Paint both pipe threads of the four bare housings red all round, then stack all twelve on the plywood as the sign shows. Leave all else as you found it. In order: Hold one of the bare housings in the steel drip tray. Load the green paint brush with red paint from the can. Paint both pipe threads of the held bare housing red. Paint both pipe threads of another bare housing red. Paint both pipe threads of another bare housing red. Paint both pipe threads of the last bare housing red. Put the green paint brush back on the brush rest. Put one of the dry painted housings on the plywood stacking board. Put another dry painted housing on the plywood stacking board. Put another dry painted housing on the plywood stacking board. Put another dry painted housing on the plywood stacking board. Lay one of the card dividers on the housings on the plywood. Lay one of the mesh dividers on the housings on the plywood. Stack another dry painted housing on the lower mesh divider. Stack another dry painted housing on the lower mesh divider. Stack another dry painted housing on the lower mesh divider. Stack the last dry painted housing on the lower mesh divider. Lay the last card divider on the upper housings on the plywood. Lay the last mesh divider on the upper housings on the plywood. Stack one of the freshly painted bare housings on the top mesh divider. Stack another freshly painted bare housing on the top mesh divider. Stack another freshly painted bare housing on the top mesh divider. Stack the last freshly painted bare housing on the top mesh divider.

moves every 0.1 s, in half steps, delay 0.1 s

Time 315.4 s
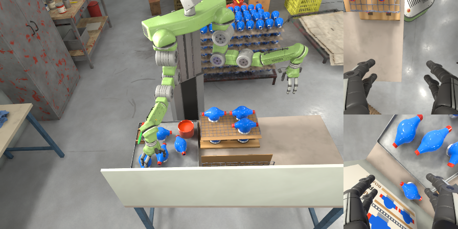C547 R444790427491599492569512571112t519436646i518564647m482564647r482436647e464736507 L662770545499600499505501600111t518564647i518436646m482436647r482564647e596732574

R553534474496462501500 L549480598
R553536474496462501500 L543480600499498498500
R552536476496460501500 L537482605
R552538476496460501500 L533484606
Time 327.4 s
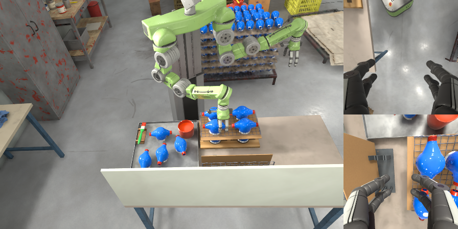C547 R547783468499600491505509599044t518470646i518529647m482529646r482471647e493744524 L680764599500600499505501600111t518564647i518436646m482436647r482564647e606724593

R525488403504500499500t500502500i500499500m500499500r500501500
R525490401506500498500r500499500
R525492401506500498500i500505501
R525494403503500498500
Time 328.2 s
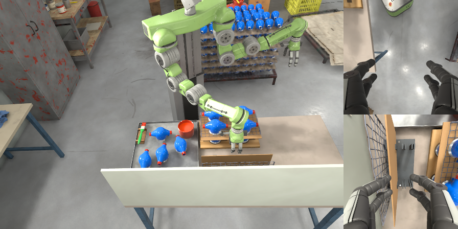C547 R557782431499600501505499600040t518472646i518528647m482527646r482472646e511729492 L680764599500600499505501600111t518564647i518436646m482436647r482564647e606724593

R502508486499500498500
R498502497
hold
R498500501
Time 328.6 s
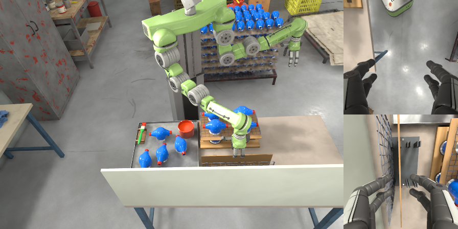C547 R557783429500600500505500600040t518472646i518528647m482527646r482472646e511728490 L679764599500600499505501600111t518564647i518436646m482436647r482564647e606724593

hold
hold
R497512500t500502500i500497500m500498500r500502500
R496524501t500505500i500495500m500496500r500505500
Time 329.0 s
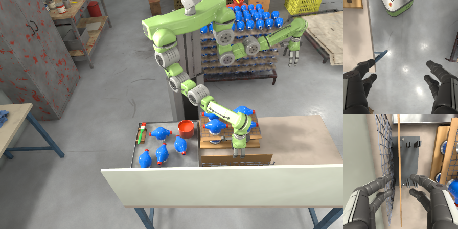C547 R558783428500600500505500600040t518472646i518528647m482527646r482472646e511728490 L680764599500600499505501600111t518564647i518436646m482436647r482564647e606724593

R496536501i500495500m500496500
R497540500500502500500t500505500i500495500m500496500r500504500
R497538500t500505500i500495500m500496500r500504500
R496530501i500495500m500496500r500504500
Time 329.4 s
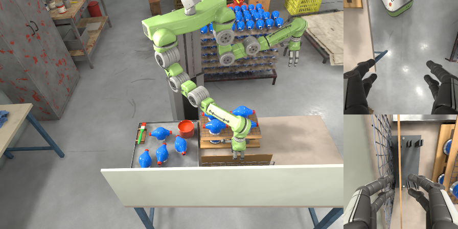C547 R558791428499600500506500600028t518478646i518522647m482523646r482477646e511732490 L679764599500600499505501600111t518564647i518436646m482436647r482564647e606724593

R497518502t500505500i500495500m500496500r500504500
Rt500504500i500495500m500496500r500504500
Rt500504500i500495500m500496500r500504500
Rt500504500i500495500m500496500r500504500
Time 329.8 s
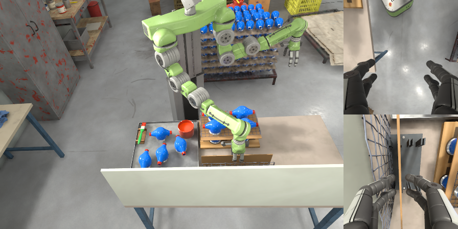C547 R558794428500600500506500600016t518484646i518516647m482518646r482483646e511733490 L680764599500600499505501600111t518564647i518436646m482436647r482564647e606724593

Rt500504500i500495500m500496500r500504500
Rt500504500i500495500m500496500r500504500
Rt500504500i500495500m500496500r500504500
Rt500504500i500495500m500496500r500504500
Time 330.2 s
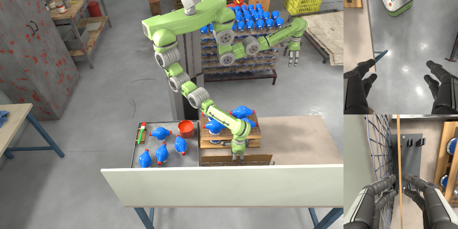C547 R558794428500600500506500600005t518489646i518510647m482513646r482488646e511733490 L680764599500600499505501600111t518564647i518436646m482436647r482564647e606724593

Rt500504500i500495500m500496500r500504500
Rt500505500i500495499m500495500r500504500
R496496501t500499500i500499499m500495500r500504500
R496482501m500495500r500505500
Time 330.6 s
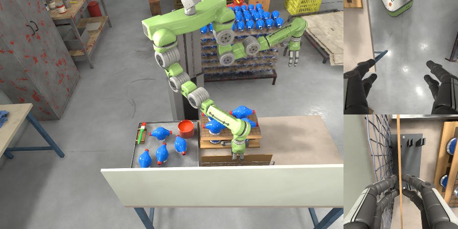C547 R558794428500600500506500600001t518491647i518508648m482509647r482491647e511733490 L680764599500600499505501600111t518564647i518436646m482436647r482564647e606724593

R496464501t500508496i500489495m500492496r500508496
R498438501t500522489i500471483m500474484r500527484
R498420501t500532481i500458469m500460470r500540469
R498410501t500533477i500454462m500457465r500543464
